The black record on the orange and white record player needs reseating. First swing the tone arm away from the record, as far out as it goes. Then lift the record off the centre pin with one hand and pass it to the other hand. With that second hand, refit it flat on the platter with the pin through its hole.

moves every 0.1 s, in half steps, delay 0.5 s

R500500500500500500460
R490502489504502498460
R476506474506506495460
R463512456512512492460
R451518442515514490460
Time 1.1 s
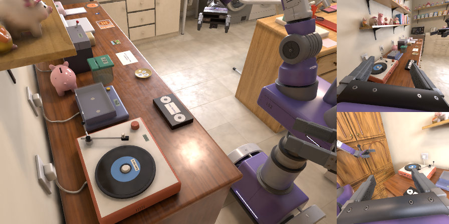C544 R545591467478507403403504522094e604536494 L569591336419507559558528577094e662535332

R442522433517516489463
R438524428518518487500
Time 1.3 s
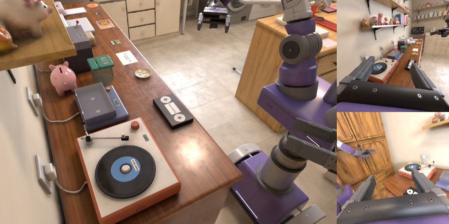C544 R544591466477508403403504523090e604535493 L569590336419507559558528577094e662535332

R437526426518518487500
R436528425519516488500
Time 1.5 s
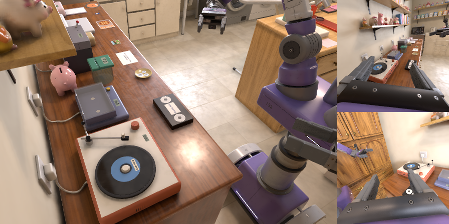C544 R540593461474512404404506527061e604534491 L569591336419507559558528577094e662535332

R436530425519516488500
R434530426517518489500
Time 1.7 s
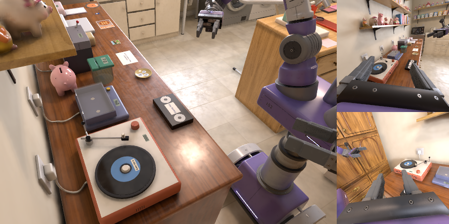C544 R534595454469519407406508533032e603533489 L569591336419507559558528577094e662535332

R436530425517518489500
R437532426517516489500
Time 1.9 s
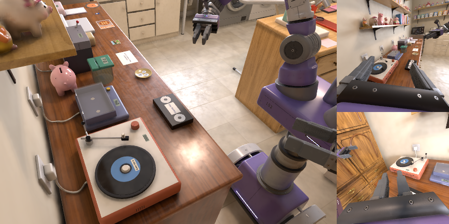C544 R527598446465527410409510539024e603532487 L569591336419507559558528577094e662535332

R437534426517516489500
R437534426517516489500
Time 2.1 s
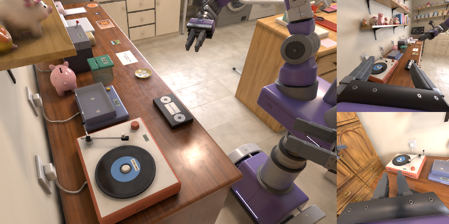C544 R520601437461535415411512545024e600533486 L569591336419507559558528577094e662535332

R438536428517516489500
R436538429519518488500
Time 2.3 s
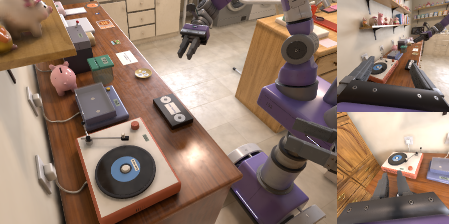C544 R511605427457543421416512552024e597534486 L569590336419507559558528577094e662535332

R437540431518518487500
R440538434516518488500
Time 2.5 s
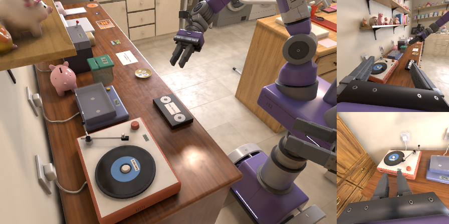C544 R506608421455548425418512556024e591537485 L569590336419507559558528577094e662535332

R444540436519518488500
R443544439521518488500
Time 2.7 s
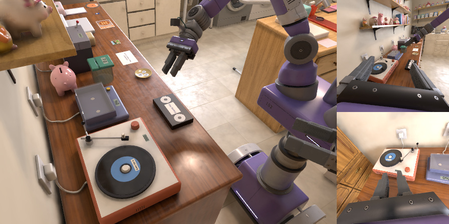C544 R500612413454555430422512561024e584540482 L569590336419507559558528577094e662535332

R444548441522520487500
R445552447522522487500
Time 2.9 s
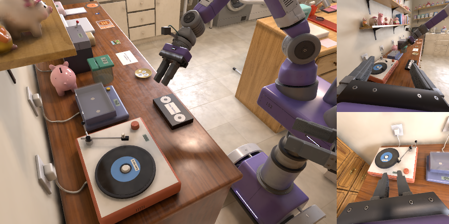C544 R493616406452561437427512567024e577542473 L569590336419507559558528577094e662535332

R451548455522520487500
R464540469521518488500
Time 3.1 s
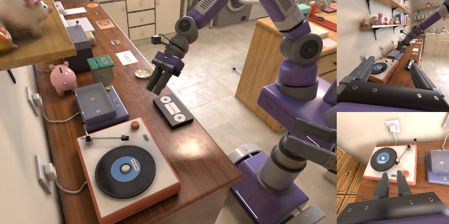C544 R485622397452569446433510573024e573543461 L569590336419507559558528577094e662535332

R478530482518514491500
R485522492513510494500
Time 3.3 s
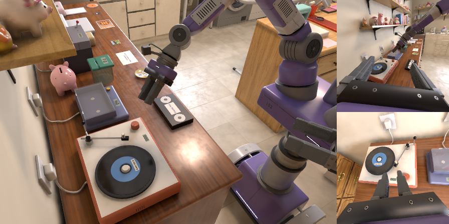C544 R480626392452574453438509578024e570547445 L569591336419507558558528577094e662535332

R492516497507508496500
R496508500504504498500
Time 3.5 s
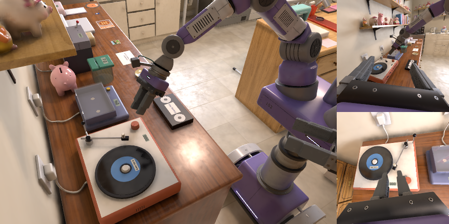C544 R475631387453580463444506583024e567554431 L569591336419507559558528577094e662535332

hold
R500500500
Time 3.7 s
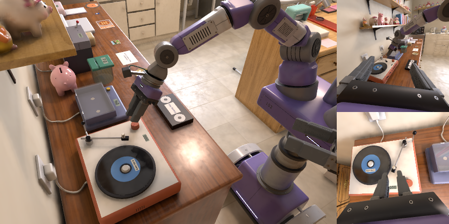C544 R472635385454584471449502586024e567560423 L569591336419507559558528577094e662535332

hold
R499504498
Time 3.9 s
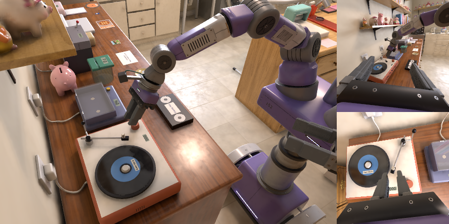C544 R471636384455586474451500587024e566563420 L569591336419507559558528577094e662535332

R492516493
R484532490
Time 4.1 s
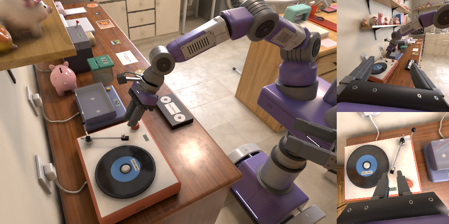C544 R471636384455586475452500587024e566564420 L569590336419507559558528577094e662535332

R478544486
R477544485
R480536487
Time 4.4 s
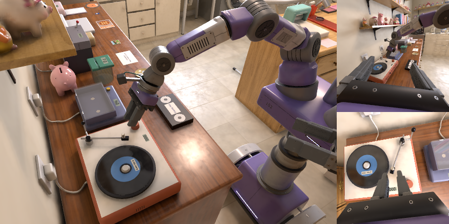C544 R471637384455586475451500587024e566564420 L569590336419507559558528577094e662535332

R487526491
R491518495
